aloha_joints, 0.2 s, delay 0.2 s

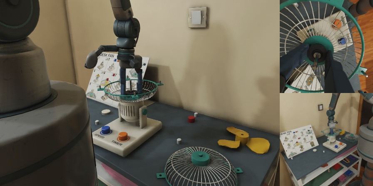R joints -29 44 114 9 25 -46, 437 246 182, -8 3 -100, -91 40 9, 49. Torso joints 411. Base. Camera 12 -460 464, 54 77 -33, 81 -59 -4
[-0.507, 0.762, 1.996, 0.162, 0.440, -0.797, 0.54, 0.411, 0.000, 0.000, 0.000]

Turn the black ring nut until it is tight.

[-0.510, 0.767, 1.984, 0.204, 0.377, 0.077, 0.44, 0.411, 0.000, 0.000, 0.000]
